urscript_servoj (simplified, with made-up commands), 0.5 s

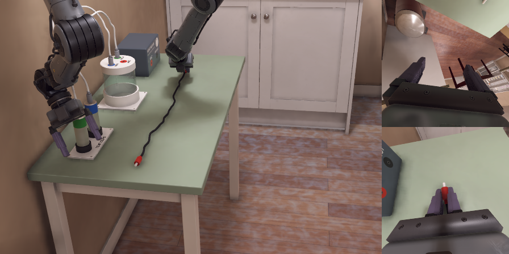R joints -15 20 -8 60 30 -23 -124, 300 -554 813, 39 -62 -68, -84 -55 1, 16. L joints -50 10 -14 112 15 -100 136, -37 234 929, -62 7 -78, -58 -72 39, 94. Torso joints 688. Base. Camera -1162 962 1678, 61 -63 -48, -74 -67 -5
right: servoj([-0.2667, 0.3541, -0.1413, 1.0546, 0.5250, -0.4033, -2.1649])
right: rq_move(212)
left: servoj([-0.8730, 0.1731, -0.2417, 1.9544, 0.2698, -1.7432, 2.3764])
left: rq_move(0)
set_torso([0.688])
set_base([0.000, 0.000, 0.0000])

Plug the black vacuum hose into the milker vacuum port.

right: servoj([-0.3892, 0.6800, -0.2907, 1.1616, 0.2215, -0.0426, -2.3212])
right: rq_move(254)
left: servoj([-0.8712, 0.1724, -0.2420, 1.9521, 0.2696, -1.7423, 2.3765])
set_base([0.000, 0.000, -0.0001])
